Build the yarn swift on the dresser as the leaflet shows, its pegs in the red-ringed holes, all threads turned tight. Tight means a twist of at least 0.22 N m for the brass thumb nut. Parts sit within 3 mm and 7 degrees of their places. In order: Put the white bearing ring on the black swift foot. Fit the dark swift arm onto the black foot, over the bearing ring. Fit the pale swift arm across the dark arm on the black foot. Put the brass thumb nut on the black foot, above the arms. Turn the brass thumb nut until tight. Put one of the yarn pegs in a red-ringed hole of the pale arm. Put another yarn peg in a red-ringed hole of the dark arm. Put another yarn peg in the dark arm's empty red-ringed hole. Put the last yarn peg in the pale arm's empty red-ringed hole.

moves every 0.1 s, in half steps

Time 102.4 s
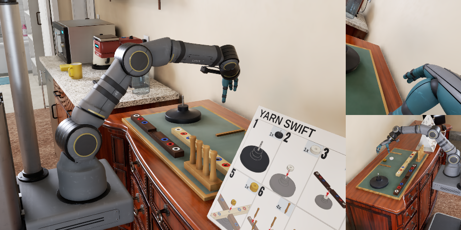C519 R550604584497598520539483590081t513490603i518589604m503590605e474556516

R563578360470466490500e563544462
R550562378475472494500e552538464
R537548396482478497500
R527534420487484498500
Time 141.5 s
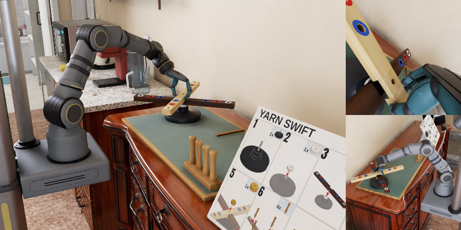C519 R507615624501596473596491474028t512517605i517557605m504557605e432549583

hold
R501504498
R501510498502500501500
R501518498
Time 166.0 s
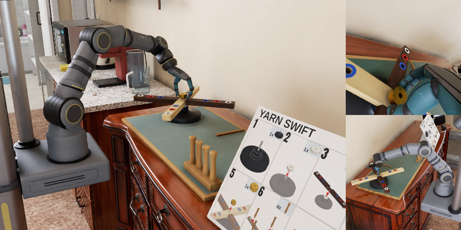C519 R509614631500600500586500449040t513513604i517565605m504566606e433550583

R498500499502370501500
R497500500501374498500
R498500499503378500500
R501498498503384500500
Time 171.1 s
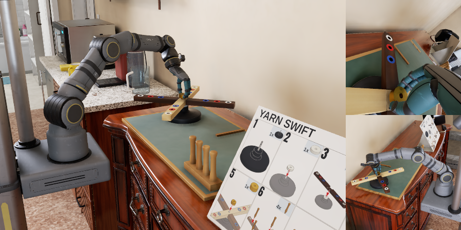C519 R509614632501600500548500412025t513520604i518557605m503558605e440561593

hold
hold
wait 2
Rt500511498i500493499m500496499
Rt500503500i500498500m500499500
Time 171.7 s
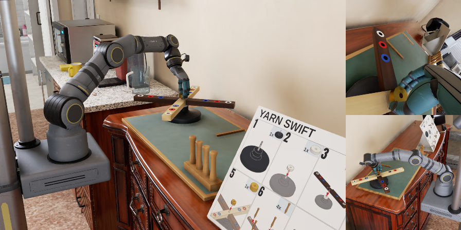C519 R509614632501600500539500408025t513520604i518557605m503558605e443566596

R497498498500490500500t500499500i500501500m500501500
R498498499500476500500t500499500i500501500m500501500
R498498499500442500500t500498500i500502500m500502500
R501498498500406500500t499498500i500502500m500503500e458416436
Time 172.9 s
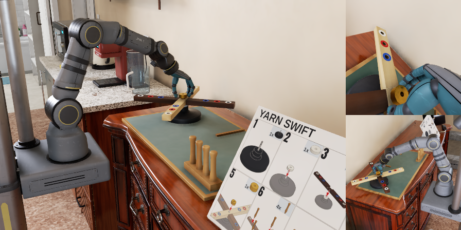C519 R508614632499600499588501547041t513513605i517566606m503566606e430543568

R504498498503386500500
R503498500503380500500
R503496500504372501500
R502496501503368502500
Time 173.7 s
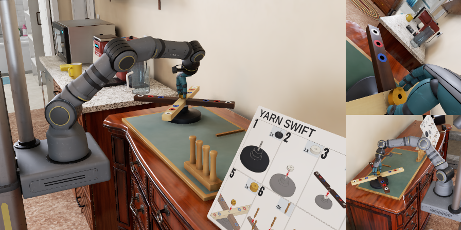C519 R508613632500600500460500592041t513513605i517566606m503566606e458559560

R501502496499390502500
R500502497499428502500
R500502497499464502500
hold
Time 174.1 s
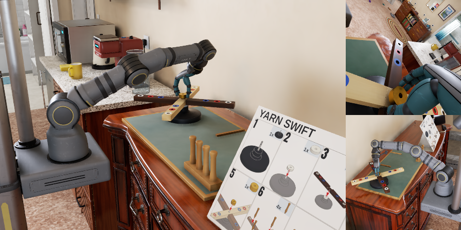C519 R508614631499600500427500568041t513513605i517566606m503566606e466574571

hold
hold
Rt500504500i500495500m500495500
Rt500505500i500494500m500494500
Rt500505500i501494500
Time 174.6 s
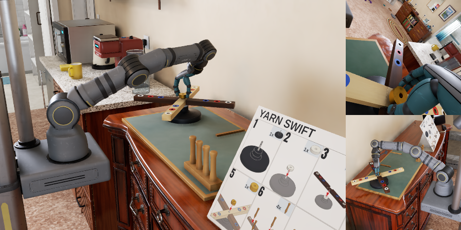C519 R508614631499600500427500568035t513515605i517563606m503563606e466575572

Rt500505500i501493500m500494500
Rt500505500i500493500m500494500
Rt500501499i500497499m500498499
Rt500507498i499495498m500498498
Rt501514497i499491497m500496498
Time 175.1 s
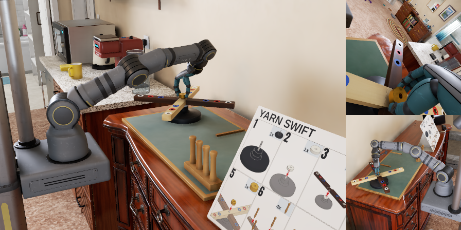C519 R508614631499600499427500568028t513518604i518558605m503559605e466575572

R501498498500504500500t501518496i499489497m500495498
R500498500500512500500
R499498502500530500500i500488497m501494498
R499498502501566498500
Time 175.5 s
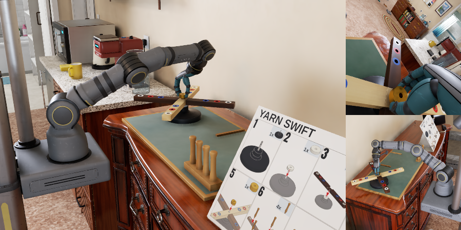C519 R508614631499600499434500575026t512519604i518557605m503558605e465573570

R499498502501600498500
R497498500501624498500
R499498502502630501500
R500500500502632501500
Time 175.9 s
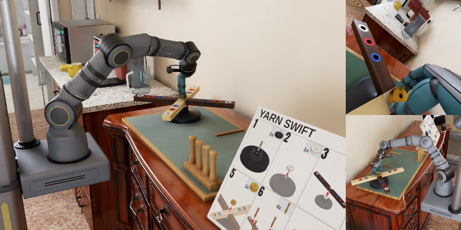C519 R508614632500600500497500600026t511519604i518557605m504557605e454556558

R500500500500630500500
R500500500500628500500t504517496m500496499
R500500500500622500500
R500500500500618500500
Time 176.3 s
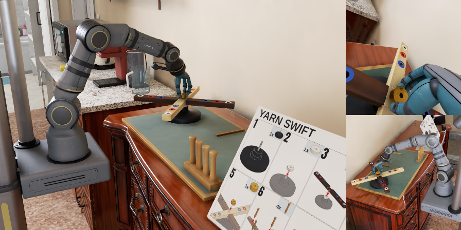C519 R508614632499600500566501575026t511520604i518557605m503558605e437545562

R500500500500616500500
R500500500498618499500
R500498500500624497500t505516496m500494499
R503498500497630498500
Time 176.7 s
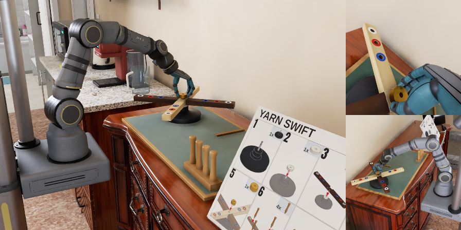C519 R508614632498600502599501516026t512520604i518558606m503559605e429543571

R503498500497632498500
R503498500497634498500
R501498498497632498500
R501498498496632499500
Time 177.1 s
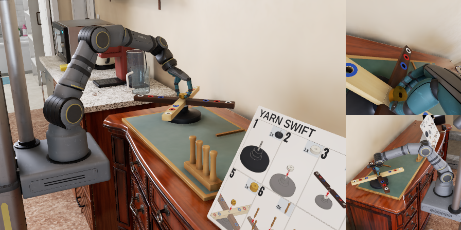C519 R509614632500600502587501450026t513520605i518558606m503558606e433550584

R501498498496630499500
R498498499497602500500
R498498499497560500500
R498498499
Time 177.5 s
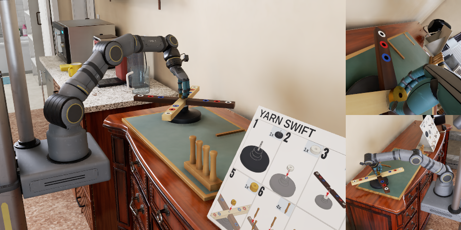C519 R509614631501600501540500408026t513519605i518558606m503557606e442565596

hold
hold
Rt502515496m501496498
R498500499500498500500t501507499i499495499m500498500
R498500499500492500500t500499500i500501500m500501500
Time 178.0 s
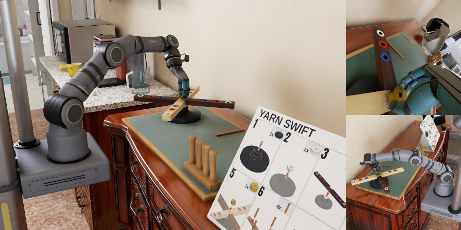C519 R509614631500600500539500408026t513519605i518558606m503558605e442566597

R498500499500478500500i500501500
R500500500500444500500t500498500i500501500m500502500e471442461
R500498500500408500500t500498500i500502500m500502500
R500498500500380500500t500496500i500503500m500504500
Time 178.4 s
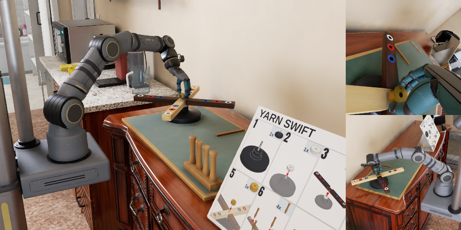C519 R509614631500600500555500417030t514518605i518561606m503560606e439558592

R498498499500370500500t500494499i500506499m500507499
R498498499500368500500t499496500m500505500
R498500499502368501500i499503500m501503500
R498500499502372501500
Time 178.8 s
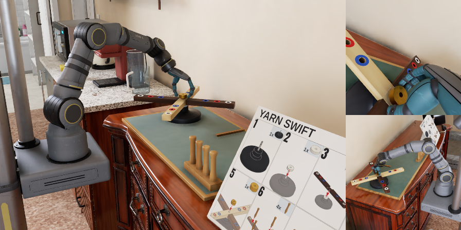C519 R508614632500600500599500487041t513513605i518566605m503566606e431546577

R498500499502376501500
R501498498503382500500i500499500
R504498498503386500500
R504500498503386500500
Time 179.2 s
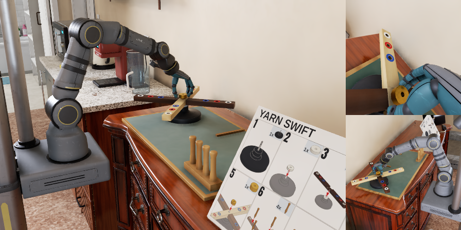C519 R507614632499600499584501554041t513512605i518566606m504566606e431543567

R504498498502380501500
R503498500503374502500
R503496500503368502500
R503496500505366504500
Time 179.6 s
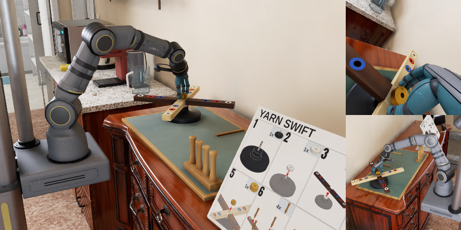C519 R508614631500600498528502596041t513512605i518566606m504566606e444548559

R503496500503366502500
R504498498503368502500
R502500497502374501500
R502502497500390503500
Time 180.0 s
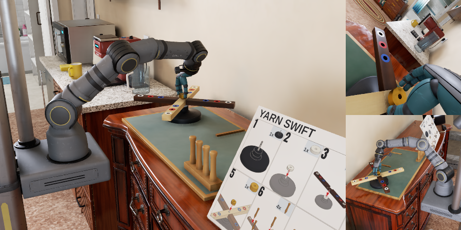C519 R508614632500600500452500588041t513512605i518566606m504566606e461564563

R500502497499428502500
R498502499499464502500
R497500498
hold
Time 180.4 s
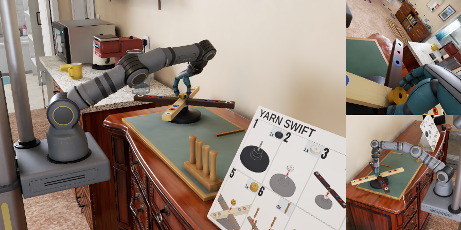C519 R508614631499600500427500568041t513512605i518566606m504566606e466575572

hold
Rt500504500i500496500m500495500
Rt500505500i500494500m500494500
Rt500506500
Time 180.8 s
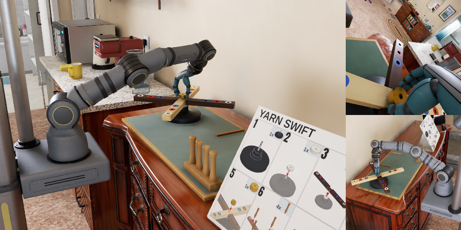C519 R508614631499600500427500568033t513516605i518562606m504561606e465574572

Rt500505500i500494500m500494500
Rt500500499i500494500m500494500
Ri500494500m500494500
Rt500503499i500498499m500499499
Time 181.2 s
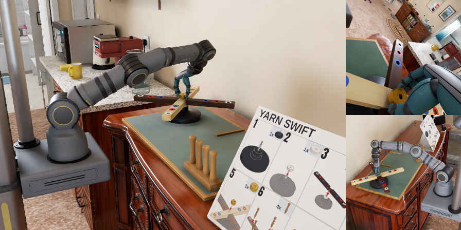C519 R508614631499600500427500568028t513515604i518556606m504556606e465574572

Rt501511499i500496499m500498499
Rt501517497i500493498m500497498
Rt501519496i499490497m500495498
R500498500500502500500m500494498
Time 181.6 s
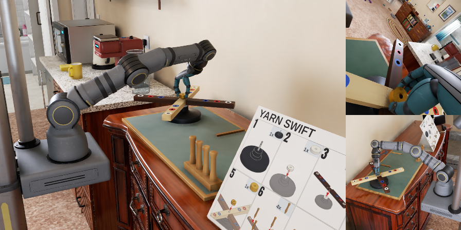C519 R508614631499600500427500568025t513519604i518556605m504557605e465574571

R500500500500512500500i499489497m500493498
R503500500500530500500
R503498500500568500500
R502498501500600500500
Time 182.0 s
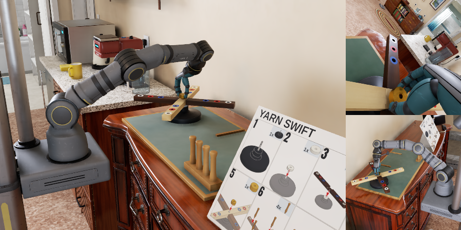C519 R508614631499600499444500583025t513519604i518556605m503557605e464569567

R500498500500624500500
R500500500501632498500
R501500498501632498500
R502500497501632498500
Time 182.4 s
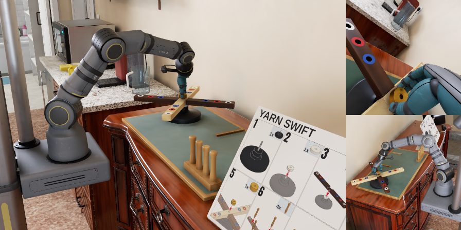C519 R508614632500600500516500599025t512519604i518556605m503557606e449551558

R502500497500628500500
R502500497500624500500
R502500497500616500500
R502500497500612500500
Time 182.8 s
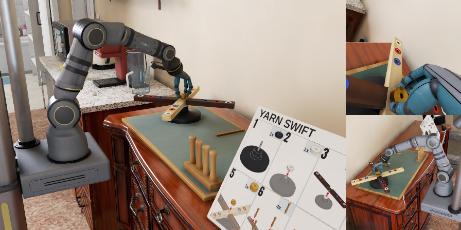C519 R508614632499600500577501564025t512520604i518557606m503558606e434543564

R502500497500614500500
R502500497498622499500
R502500497497630498500
R502498497497634498500
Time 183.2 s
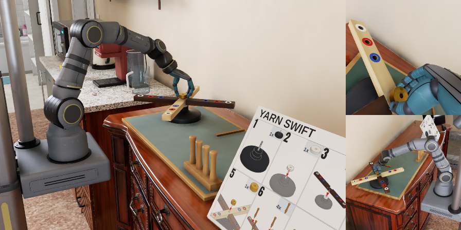C519 R508614632499600502600501498025t513520604i518557606m503558606e429544574

R501498496497634498500
R501498496497632498500
R501498496496632499500e555584588
R501498496497632500500
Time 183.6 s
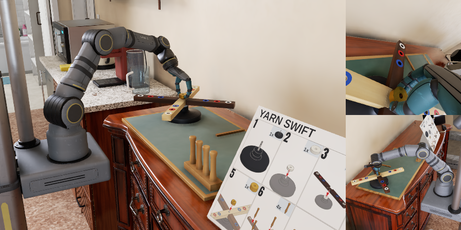C519 R509614632500600500570500429025t513520604i518557606m503558606e435554588

R498500496499606502500
R498500496500564500500
R495498496
hold
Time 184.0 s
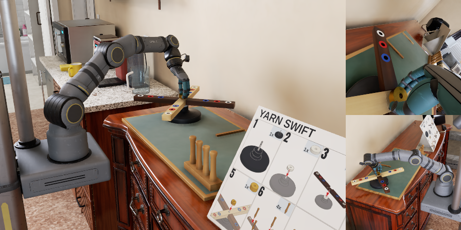C519 R509614631501600500538500408025t513519604i518557606m503557606e443566596

hold
Rt500515496
Rt500507499i500495499m500497499
R498500499500496500500t499500500i500501500m500501500
R498500499500490500500t500499500
R498500499500476500500t500499500i500502500m500502500
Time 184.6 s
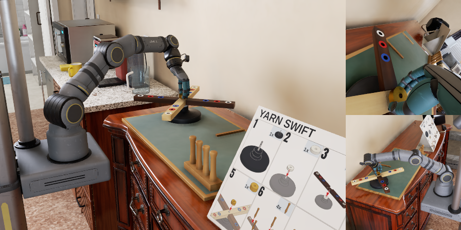C519 R509614631501600500539500408028t514518605i518558606m503558606e443566596

R498500499500442500500t500498500i500502500m500502500
R500498500500406500500t500497500i500503500m500503500
R498498499500380500500t499493500i500507500m500507500
R498498499500368500500t499495500
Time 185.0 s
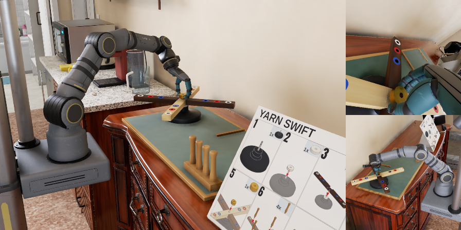C519 R509614632501600500569500427033t514516605i518561606m503561606e436554588

R498498499500368500500t499498500i499504500
R498498499500368500500m500501499
R498498499500372500500
R498500499502376501500
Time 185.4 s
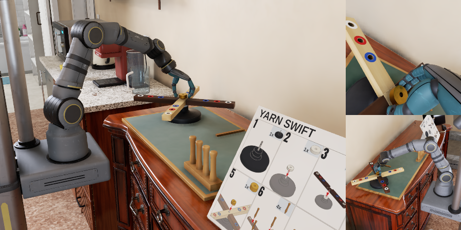C519 R508614632500600500600500506041t513512605i517566606m503566605e429544574

R501500498502382501500
R504500498502386501500
R504498498503386500500
R504498498503380500500
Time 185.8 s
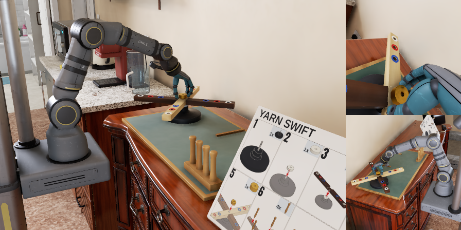C519 R508615631499600499574501567041t513513605i517566606m503566605e433543565

R503496500504372501500
R503496500503368502500
R502494501505366504500
R503496500503366502500
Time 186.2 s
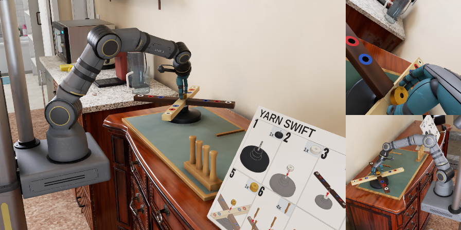C519 R508614631500600499508501600041t513513605i517566606m503566605e448551559

R502498497503368502500
R502500497502374501500
R502502497500390503500
R500502497499428502500
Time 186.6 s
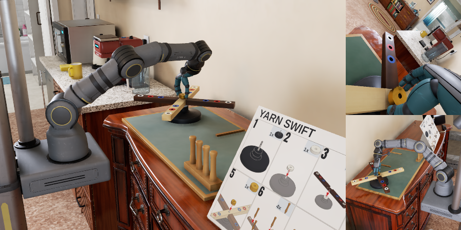C519 R508614631500600501438500579041t513513605i517566606m503566605e463569567

R500502497499464502500
hold
hold
hold
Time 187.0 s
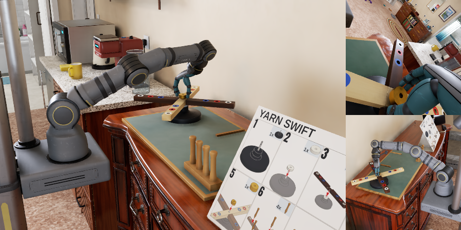C519 R508614631499600500427500568041t513513605i517566606m503566605e465575572

Rt500505499i500495499m500496500
Rt500506499i500494499m500495500
Rt500505500i500494500
Rt500504500i500496500m500495500
Ri500496500m500495500
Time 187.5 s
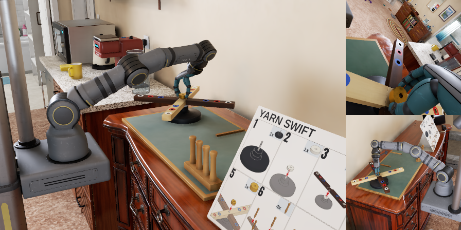C519 R508614631499600500427500568030t513518604i517560605m503560605e465575572

Rt500499500i500494500
Rt500504499i500497499m500500499
Rt500511498i500494498m500498499
Rt501517496i500491497m500497498
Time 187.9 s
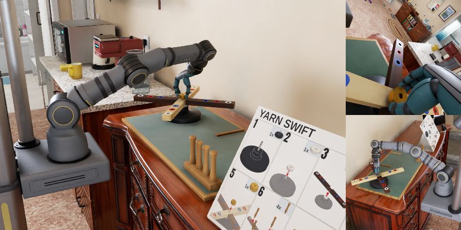C519 R508614631499600500427500568028t513518604i517558605m503559605e465575572

Rm500496499
R500500500500504500500t501516496i500489497m501495498
R500500500500512500500m501495499
R499498502500530500500
R499498502500566500500
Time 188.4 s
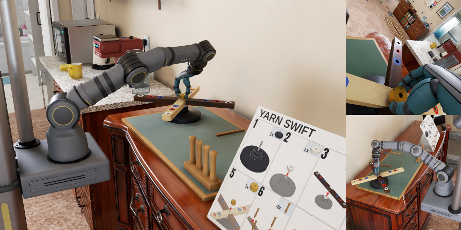C519 R508614631499600500431500573026t513519604i518558605m504559605e465572570

R499498502500600500500
R499498502500622500500
R499500502500630500500
R500500500500632500500
